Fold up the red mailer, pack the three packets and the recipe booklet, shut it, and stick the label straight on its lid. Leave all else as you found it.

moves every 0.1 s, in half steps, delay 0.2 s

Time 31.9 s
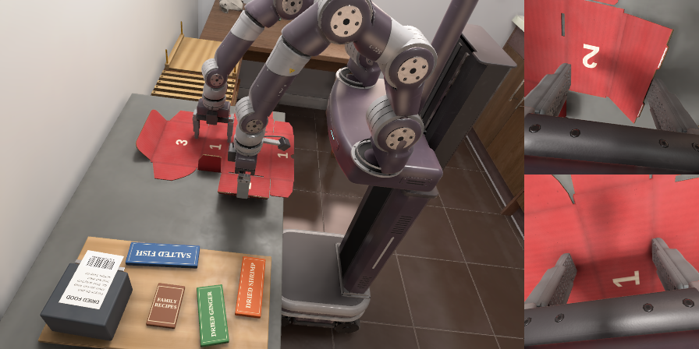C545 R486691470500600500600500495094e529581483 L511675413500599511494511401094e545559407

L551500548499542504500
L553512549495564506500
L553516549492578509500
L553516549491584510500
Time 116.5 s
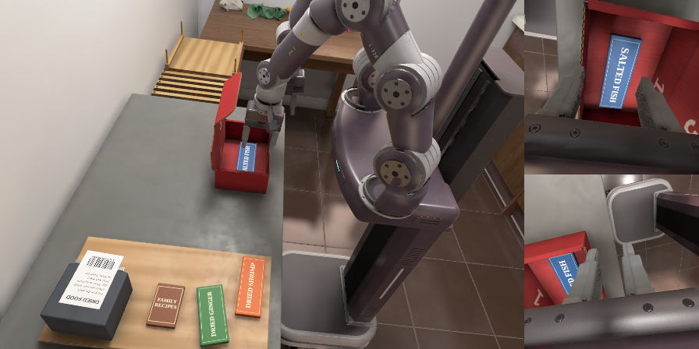C545 R540660471512599499599488494028e567542472 L519665433493600501400493505065e556553406

L502496398500500497500
L502496398497500497503
L501496399497500497500
L501496399
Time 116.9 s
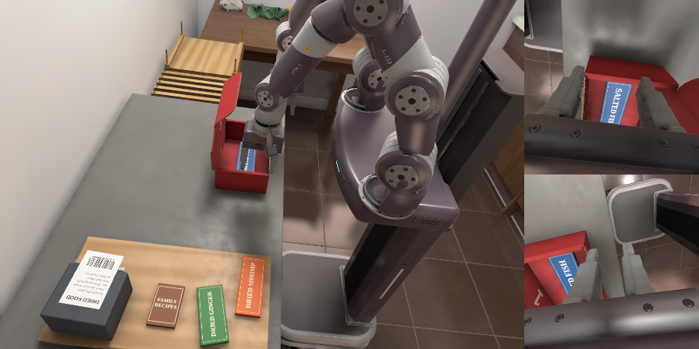C545 R540660471512599499599488494028e567542472 L519665411495600501400495506065e556549394

L501498399499502499500
L501496399497502497504
L502496398
L499496398497500497500
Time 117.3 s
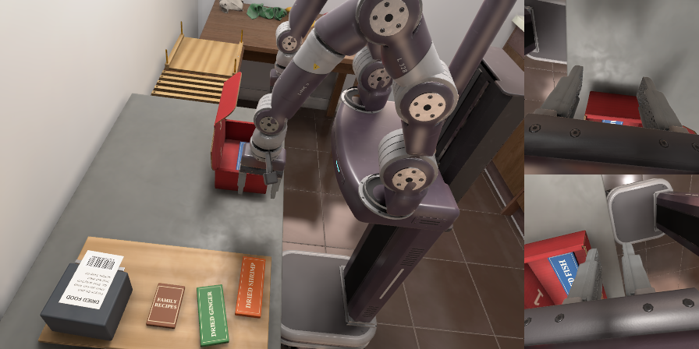C545 R540660471512599499599488494028e567542472 L518664389497600501400497507068e557548383

L499498398
L501498399497502497505
L501498399
L500502401499500499500
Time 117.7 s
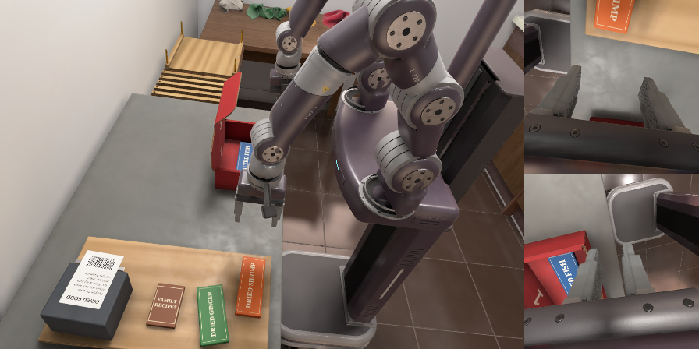C545 R540660471512599499599488494028e567542472 L518664367499600501400499507072e556548372

L499528419
L499550441
L501538466
L501514487
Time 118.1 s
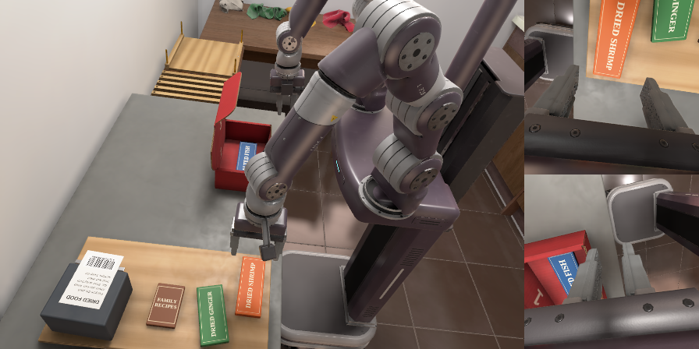C545 R540660471512599500599488494028e567542472 L518666347500600501400500508077e554551362

hold
hold
hold
hold
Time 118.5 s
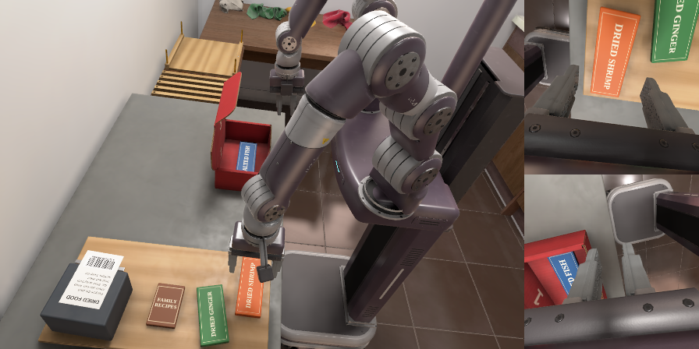C545 R540660470512599500599488494028e567542472 L518671343500600500400500508077e550554358

hold
L500498503
hold
hold
hold
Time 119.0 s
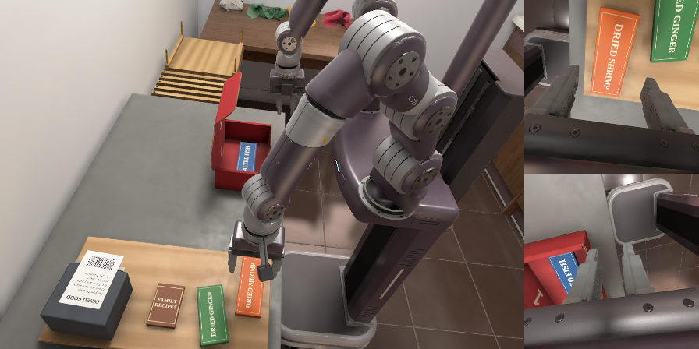C545 R540660470512599500599488494028e567542472 L518671343500600500400500508077e550554358

L504526498
L504554498
Re500500500 L504566498e453540475
L503562497
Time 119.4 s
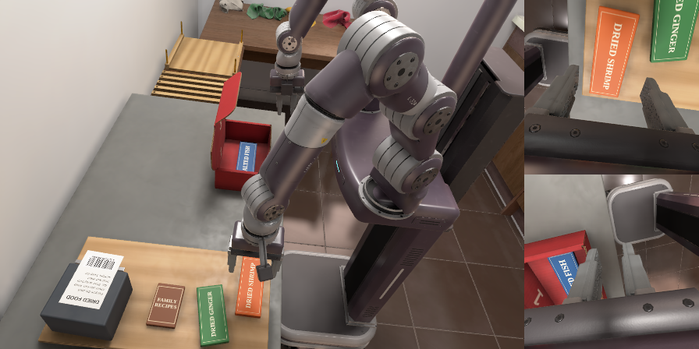C545 R540660471512599500599488494028e567542472 L518674343500600500400500508077e549555358

L504546498
L503526500499502501497
L503512503
L503504503500500500497
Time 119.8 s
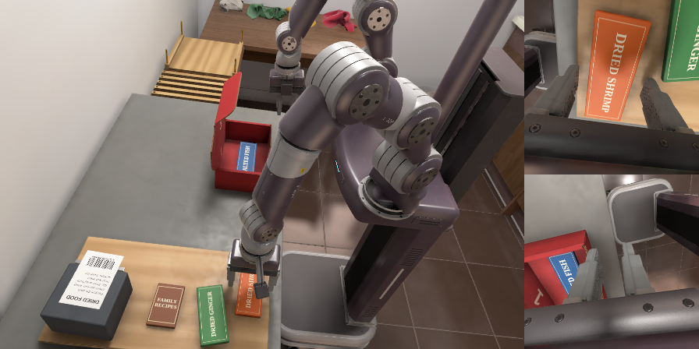C545 R540660470512599500599488494028e567542472 L518687342501600500400501508077e540564353

L501502501
L501500501500500500497
hold
L501498501500500500497
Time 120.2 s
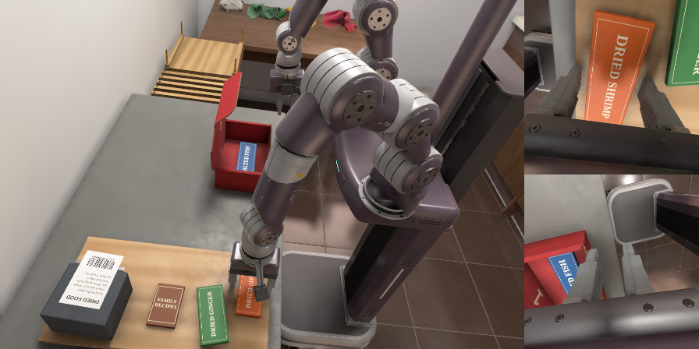C545 R540660471512599500599488494028e567542472 L518689342500600500400500509071e539566352

hold
L503498500500500500497
hold
L501498501500500500497
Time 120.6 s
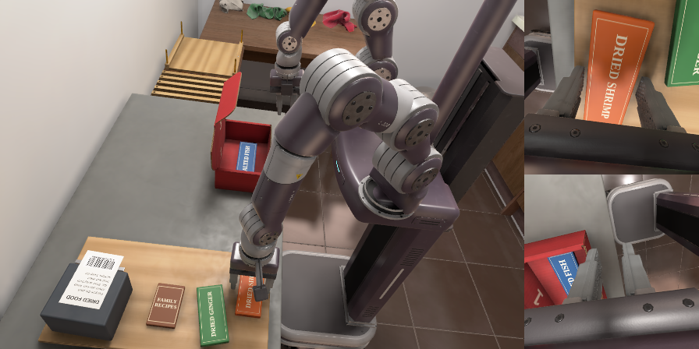C545 R540660471512599500599488494028e567542472 L518689342501600500400501509065e539566352

hold
L501498501499500501497
hold
L501498501500500500497
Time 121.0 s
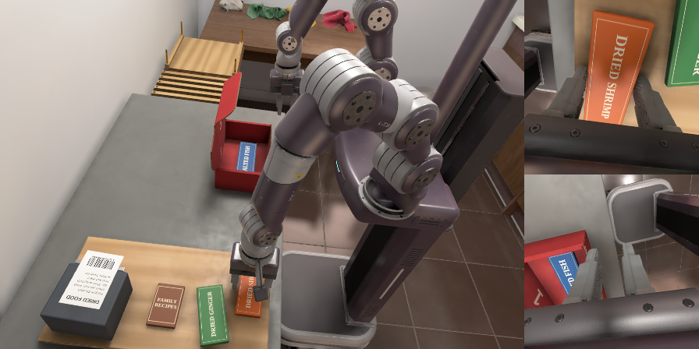C545 R540660470512599500599488494028e567542472 L518689342501600500400501509059e539566352

hold
hold
L503498500
hold
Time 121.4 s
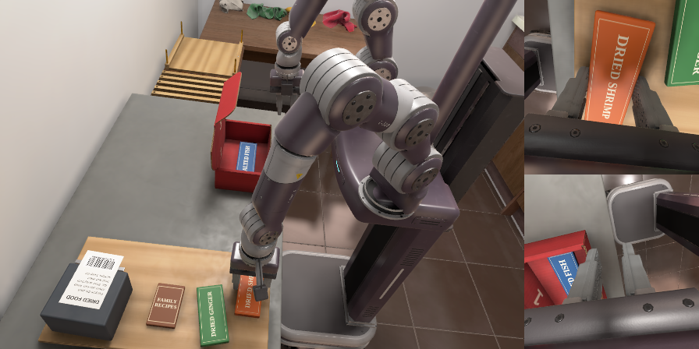C545 R540660470512599500599488494028e567542472 L518689342500600500400500509054e539566352

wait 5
L503498503
hold
hold
hold
